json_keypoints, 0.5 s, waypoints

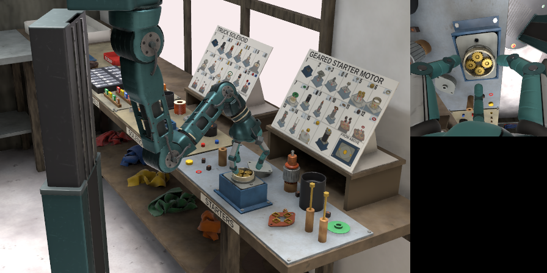R 356 214 119, -1 1 -100, -100 6 1, 71, tips 0 -44 151, 38 22 151, -38 22 151. Base. Camera 340 -1473 951, -6 91 -40, 100 6 0
{"arm": {"points": [357.2, 212.9, 238.9, 400.9, 211.1, 118.3, 310.3, 217.0, 119.5], "thumb": [0.0, -43.7, 151.4], "index": [38.1, 22.0, 151.0], "middle": [-37.5, 21.7, 151.1]}, "base": [0.0, 0.0, 0.000]}

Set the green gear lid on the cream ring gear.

{"arm": {"points": [421.5, 198.5, 285.3, 449.8, 194.9, 165.1, 391.4, 203.6, 165.6], "thumb": [0.0, -27.5, 136.9], "index": [24.2, 13.7, 136.5], "middle": [-23.8, 13.7, 136.4]}, "base": [0.3, 0.0, 0.001]}
